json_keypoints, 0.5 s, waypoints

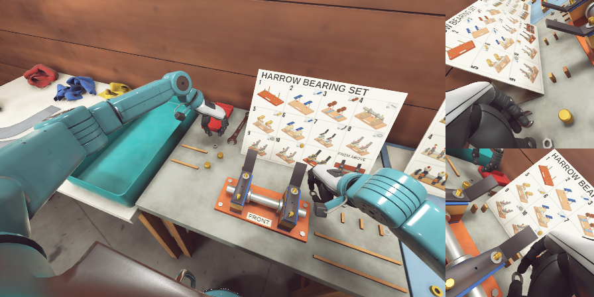R 440 -108 100, 1 0 -100, 94 34 1, 6, tips 18 32 107, 18 61 108, 7 44 65. L 586 236 77, 0 1 -100, -52 85 1, 18, tips 15 -30 124, 21 -63 126, 4 -63 126. Base. Camera 126 28 564, 61 24 -75, 36 -93 0
{"right": {"points": [439.6, -108.2, 219.6, 428.4, -112.6, 99.5, 452.5, -103.9, 99.6], "thumb": [17.7, 31.6, 106.6], "index": [18.5, 60.7, 108.1], "middle": [6.6, 43.8, 64.8]}, "left": {"points": [586.6, 235.4, 196.8, 576.1, 252.4, 76.9, 596.1, 219.6, 76.6], "thumb": [15.4, -30.0, 123.9], "index": [21.1, -63.4, 125.5], "middle": [3.9, -63.5, 125.7]}, "base": [0.0, 0.0, 0.000]}

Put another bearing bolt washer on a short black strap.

{"right": {"points": [405.2, -15.0, 228.4, 399.1, -22.4, 108.4, 410.4, -5.9, 108.5], "thumb": [17.7, 33.8, 105.5], "index": [19.0, 56.7, 106.4], "middle": [6.6, 43.8, 64.7]}, "left": {"points": [586.6, 235.3, 196.7, 576.1, 252.3, 76.8, 596.1, 219.4, 76.5], "thumb": [15.5, -29.9, 123.9], "index": [21.1, -63.3, 124.9], "middle": [3.9, -63.6, 124.9]}}
